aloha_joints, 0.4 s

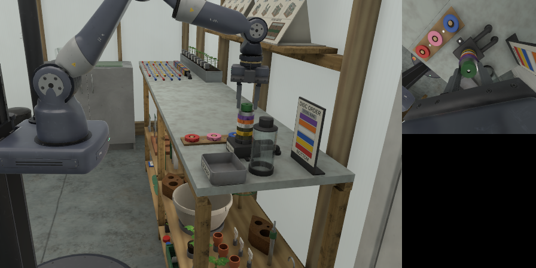R joints -2 46 58 0 76 103, 622 21 165, 0 0 -100, 98 -19 0, 41. Torso joints 544. Base. Camera 414 -975 434, 6 94 -35, 100 -6 4
[-0.038, 0.811, 1.010, -0.001, 1.318, 1.797, 0.37, 0.544, 0.000, 0.000, 0.000]

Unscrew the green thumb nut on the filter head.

[-0.038, 0.813, 1.009, -0.001, 1.319, 1.784, 0.00, 0.544, 0.000, 0.000, 0.000]
